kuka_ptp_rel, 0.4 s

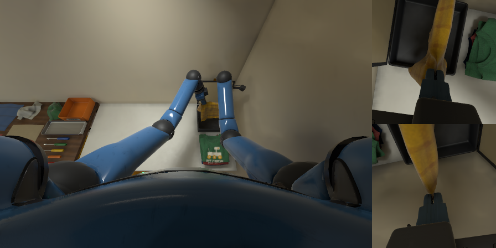R joints -2 29 82 -24 -110 -96, 596 -278 286, 0 -39 -92, 100 -1 0, 2. L joints -26 40 63 19 -94 -61, 598 -115 286, -1 -36 -93, -100 0 1, 2. Torso joints 829. Base. Head 0 63. Camera 94 5 955, 45 0 -89, 0 -100 0

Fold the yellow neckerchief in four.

R: PTP_REL {A1 -0.57, A2 0.06, A3 0.06, A4 -0.31, A5 -0.30, A6 0.37}
R: GRIP(0.0)
L: PTP_REL {A1 0.46, A2 -0.45, A3 0.86, A4 0.31, A5 -0.41, A6 -0.27}
L: GRIP(0.0)
SET_base({forward 0.0, left -0.9, turn_left -0.06})
